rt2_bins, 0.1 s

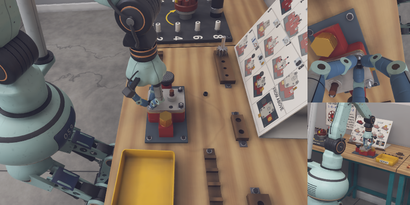R 353 -31 905, 1 1 -100, -74 68 0, 8, tips 0 -11 146, 11 6 146, -11 6 147. Base. Camera 467 -460 1359, -16 67 -72, 98 17 -7

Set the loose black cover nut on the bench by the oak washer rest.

0 129 128 135 128 128 110 255 128 128 128 128 128 128 128 128 128 128 128 128
